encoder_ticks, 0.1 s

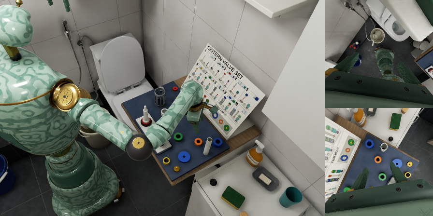R joints 125 103 -113 97 -148 116 32, 306 -658 191, 6 -25 -97, -98 -21 0, 61. L joints 135 38 -113 84 162 -121 83, 478 246 392, 0 0 -100, 0 -100 0, 110. Torso joints 421. Base. Camera -319 -826 1115, 53 30 -79, 50 -87 1
3473,3217,768,3150,358,3367,2416,61,3582,2484,766,3002,3892,670,2991,110,421,0,0,2048

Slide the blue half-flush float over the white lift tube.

3466,3137,712,3027,386,3281,2531,58,3581,2483,766,3000,3892,670,2990,110,421,0,0,2048
